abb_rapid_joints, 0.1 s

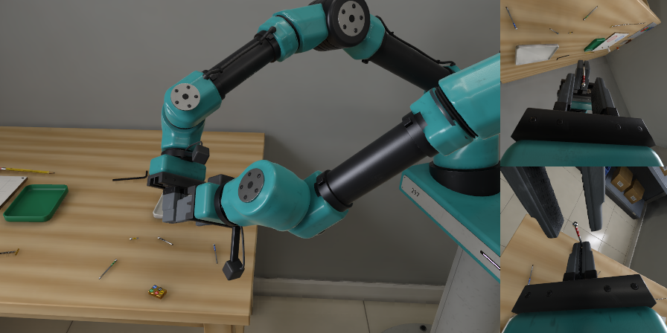R joints -12 57 60 29 45 59, 817 -14 177, 27 68 -68, 83 18 52, 2. L joints -7 45 96 -94 -23 10, 787 29 209, 50 -67 -54, 82 18 54, 30. Camera 866 622 664, -25 -81 -52, -95 30 -1
T_ROB_R: MoveAbsJ [-12.1,56.6,59.6,28.9,45.5,58.5], vmax, fine, tool0;
T_ROB_R: g_MoveTo 1.9;
T_ROB_L: MoveAbsJ [-6.8,45.3,96.5,-94.1,-22.7,9.6], vmax, fine, tool0;
T_ROB_L: g_MoveTo 30.3;

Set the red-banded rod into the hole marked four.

T_ROB_R: g_MoveTo 0.0;
T_ROB_L: MoveAbsJ [-6.9,45.6,96.1,-94.2,-22.7,9.7], vmax, fine, tool0;
T_ROB_L: g_MoveTo 18.3;
